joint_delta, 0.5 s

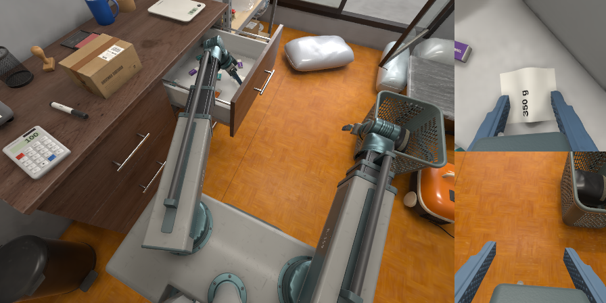R joints 6 22 22 0 -50 -6, 644 -235 39, 64 -7 -77, -3 -100 7, 80. L joints 20 96 131 24 -72 -57, 739 322 16, 42 -26 -87, -54 -84 0, 48. Torso joints 347. Camera 20 29 667, 45 22 -87, 44 -90 0

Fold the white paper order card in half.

L512494494582546459502
